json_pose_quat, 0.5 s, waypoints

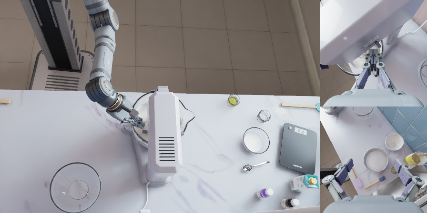R 634 -238 1142, 24 59 -77, 88 -48 -9, 106. L 562 501 1064, 18 61 -78, 86 -48 -18, 0. Camera 910 464 2082, -38 10 -92, -4 99 12
{"right": {"position": [0.634, -0.238, 1.142], "rotation": [0.207, -0.817, -0.469, -0.264], "gripper": 0.106}, "left": {"position": [0.562, 0.501, 1.064], "rotation": [0.237, -0.827, -0.452, -0.237], "gripper": 0.000}}

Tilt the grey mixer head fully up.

{"right": {"rotation": [0.207, -0.817, -0.469, -0.265]}, "left": {"position": [0.476, 0.487, 1.059], "rotation": [0.294, -0.785, -0.421, -0.347]}}
